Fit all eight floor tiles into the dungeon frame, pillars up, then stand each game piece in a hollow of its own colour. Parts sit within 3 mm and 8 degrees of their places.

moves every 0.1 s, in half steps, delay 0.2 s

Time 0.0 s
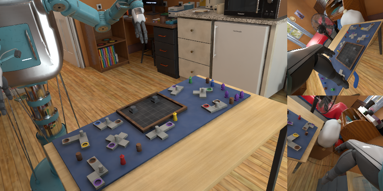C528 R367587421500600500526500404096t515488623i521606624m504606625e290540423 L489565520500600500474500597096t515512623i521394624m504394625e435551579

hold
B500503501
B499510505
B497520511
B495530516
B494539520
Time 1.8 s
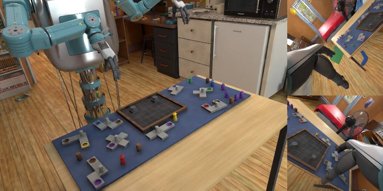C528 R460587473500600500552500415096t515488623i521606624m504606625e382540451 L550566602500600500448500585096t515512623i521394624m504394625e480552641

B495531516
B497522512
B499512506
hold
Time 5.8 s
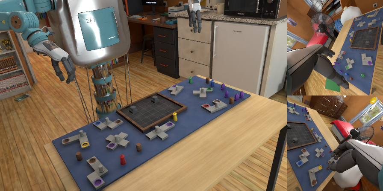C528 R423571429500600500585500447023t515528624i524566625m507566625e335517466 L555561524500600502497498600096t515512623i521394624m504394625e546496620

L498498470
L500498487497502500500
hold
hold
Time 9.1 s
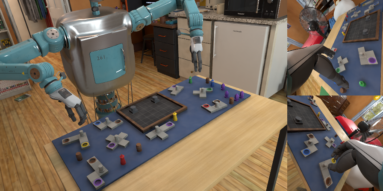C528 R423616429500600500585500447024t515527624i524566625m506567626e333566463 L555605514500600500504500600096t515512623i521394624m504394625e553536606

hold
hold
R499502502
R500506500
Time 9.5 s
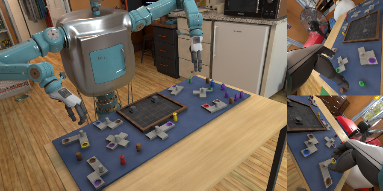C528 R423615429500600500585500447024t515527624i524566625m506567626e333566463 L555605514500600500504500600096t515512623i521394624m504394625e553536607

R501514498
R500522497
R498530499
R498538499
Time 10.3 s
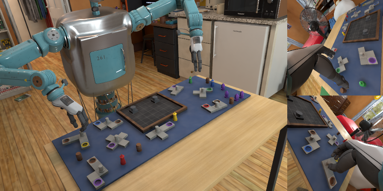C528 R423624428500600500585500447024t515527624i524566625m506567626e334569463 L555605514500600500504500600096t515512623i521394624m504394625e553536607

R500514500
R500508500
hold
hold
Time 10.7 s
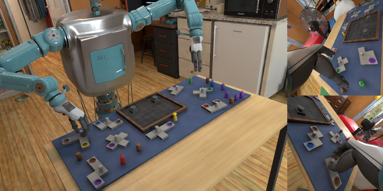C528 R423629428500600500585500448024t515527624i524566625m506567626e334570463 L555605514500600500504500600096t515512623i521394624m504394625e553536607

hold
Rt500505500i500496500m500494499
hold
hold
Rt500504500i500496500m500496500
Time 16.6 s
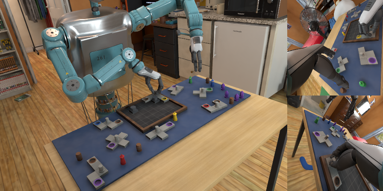C528 R501627496505600499596495474006t515537624i524559626m507557625e416600464 L555605514500600500504500600096t515512623i521394624m504394625e553536607

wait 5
Rt500505499i499496499m500498500
Rt500501500i500499500m500499500
Rt500499500i500501500m500501500
Rt500499500i500502500m500502500
Rt500498500i500502500m500503500
Rt500497500i500503500m500503500
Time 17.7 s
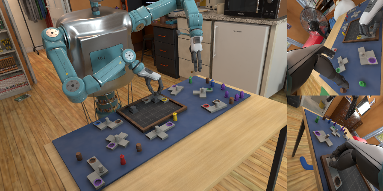C528 R501629496505600499596495473008t515535624i524559626m507557625e416600464 L555605514500600500504500600096t515512623i521394624m504394625e553536606

Rt500495500i500505500m500505500
Ri500504500m500505500
Rt500497500
hold
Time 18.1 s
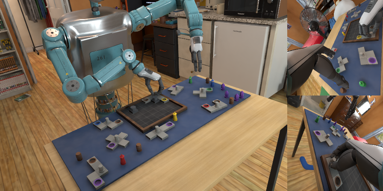C528 R501629496505600499596495474014t515532624i524562626m507561625e416600464 L555605514500600500504500600096t515512623i521394624m504394625e553536606

hold
R500492500
R500480497500502500500
R500462484500506500500e510478487
R500450464499514502500
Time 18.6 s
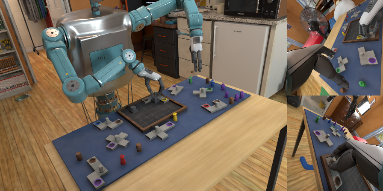C528 R501628496505600499596495473020t515530624i524565626m507565625e416600464 L555605514500600500504500600096t515512623i521394624m504394625e553536607

R499454430499526502500
R497466404502536501500
R496482382502544501500t500499500
R496494372500548503500
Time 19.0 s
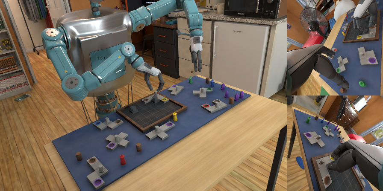C528 R501619488504600498593495464020t515529624i524565626m507565625e417595461 L555605514500600500504500600096t515512623i521394624m504394625e553536607

R495500369500550503500e490480484
R495500369502550501500e497478485
R495500369502550501500e503478490
R496502372502548501500e512478494
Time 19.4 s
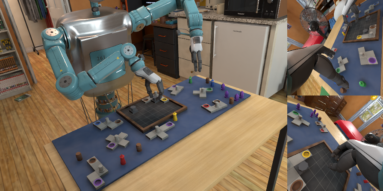C528 R500617462502600498575497434021t515529624i524565626m507565625e414592457 L555605514500600500504500600096t515512623i521394624m504394625e553536607

R498502382502544501500
R498506399502538501500
R499514430499526502500
R500520462497516500500
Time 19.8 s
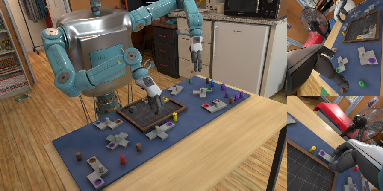C528 R499617435500600500548500412021t515529624i524565626m507565625e416587456 L555605514500600500504500600096t515512623i521394624m504394625e553536606

R501518486
R501512496
R500506500
hold
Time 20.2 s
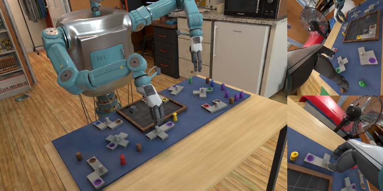C528 R499620425500600500536500407021t515529624i524565626m507565625e418586456 L555605514500600500504500600096t515512623i521394624m504394625e553536606

hold
hold
hold
R500504500t500499500i500501499m500502500
R500508500
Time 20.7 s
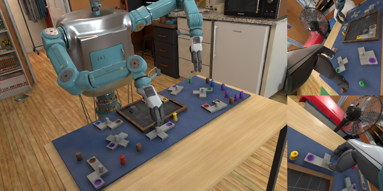C528 R499621425500600500536500407021t515529624i524565626m507565625e418586456 L555605514500600500504500600096t515512623i521394624m504394625e553536606

R500518500i500501500
R500528500
R500532500
R500530500
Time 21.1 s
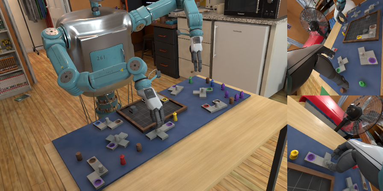C528 R499624425500600500536500407023t515528624i524566625m507566625e418587457 L555605514500600500504500600096t515512623i521394624m504394625e553536606

R500522500
R500512500
R500504500
hold
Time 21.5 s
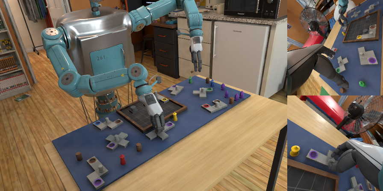C528 R499630425500600500536500407023t515528624i524566625m507566625e418590458 L555605514500600500504500600096t515512623i521394624m504394625e553536607

hold
Rt500503500i500497500m500498500
Rt500505500i500495500m500496500
Ri500495500m500496500
Rt500504500i500495500m500496500
Rt500504500i500495500m500496500
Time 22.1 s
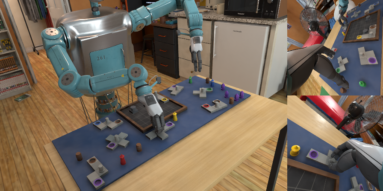C528 R499630425500600500536500407019t515530624i524564625m507565625e417590458 L555605514500600500504500600096t515512623i521394624m504394625e553536606

Rt500504500i500495500m500496500
Rt500504500i500494500m500496500
Rt500499500i499499500m500495500
Ri499500499m500495500
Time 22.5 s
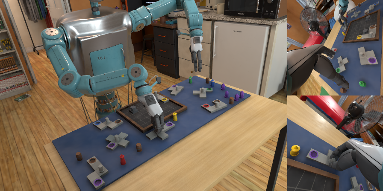C528 R499630425500600500536500407010t515534624i524558626m507560625e417590458 L555605514500600500504500600096t515512623i521394624m504394625e553536606

Rm500495500
Rt501506499i500495499m500500499
Rt501511497i499493499m499500499
Rt501511497
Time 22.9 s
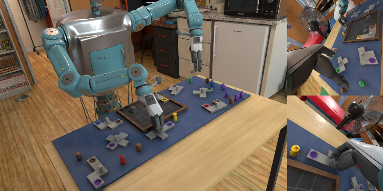C528 R499630425500600500536500407009t514532625i524557625m507555625e417590458 L555605514500600500504500600096t515512623i521394624m504394625e553536606

R500494500m500498499
R499486502t502508498
R496464505500492500500
R491446511500484500500
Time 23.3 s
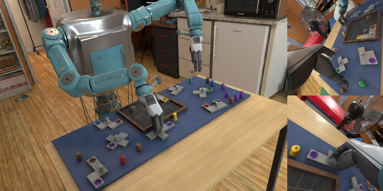C528 R499630425500600500536500407006t514535624i524556626m506556625e417590458 L555605514500600500504500600096t515512623i521394624m504394625e553536606

R481440521500468500500e461482472
R471448531500452500500e442486467
R462466539500440500500t502509497i499493497m499497498
R460484545502432501500t502510497i498492497
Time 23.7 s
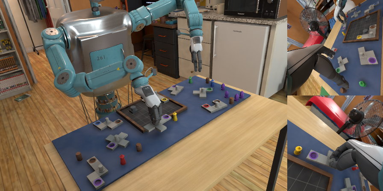C528 R497620427500600500547500412006t514535624i524556626m507556625e413587455 L555605514500600500504500600096t515512623i521394624m504394625e553536607

R460494548502430501500t502511497
R461498546503430500500m500497499
R459500546503430500500i498492497
R459502546502430501500
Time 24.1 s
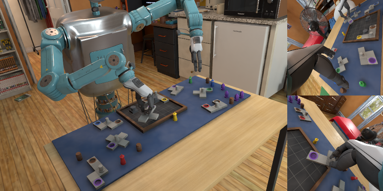C528 R489615436500600499582500443005t514536624i524556626m506555624e399588450 L555605514500600500504500600096t515512623i521394624m504394625e553536607

R459502546500430500500
R461500546501430498500
R462504542503434500500
R468510538502442501500
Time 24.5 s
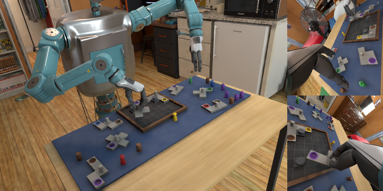C528 R480615446500600499599500490005t514536624i524556626m506555625e387587448 L555605514500600500504500600096t515512623i521394624m504394625e553536607

R476522527502458501500
R486528517502476501500
R494524508502490501500
R499516502
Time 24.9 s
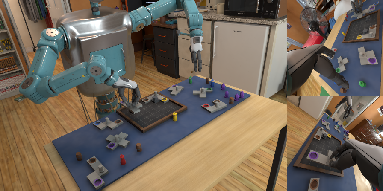C528 R473617454500600499595500531005t514536624i524556626m506555625e382588449 L555605514500600500504500600096t515512623i521394624m504394625e553536607

hold
hold
Ri498491497m500498499
hold
